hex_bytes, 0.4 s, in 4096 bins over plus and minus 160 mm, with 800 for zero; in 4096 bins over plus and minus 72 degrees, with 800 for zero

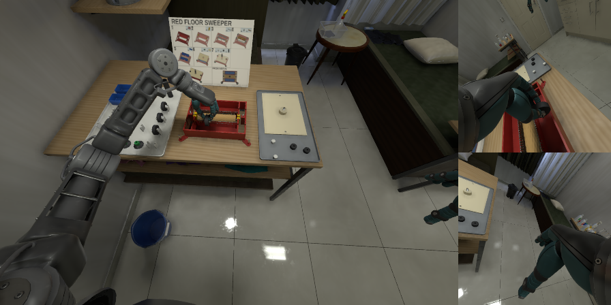R 480 367 79, 0 100 -1, 58 1 81, 96, tips 15 -12 123, 21 106 124, 4 106 125, -13 107 122. L -88 459 414, 0 100 -1, -100 0 8, 10, tips 15 -35 124, 24 -60 125, 6 -60 125, -10 -42 56. Base. Head 19 61. Camera 1444, 0 88 48, 100 0 0

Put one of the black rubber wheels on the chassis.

80080080080080080000080080080080080080080080080080080080068A357872800800800FFF800800800800800800800800800800800800800800800800800
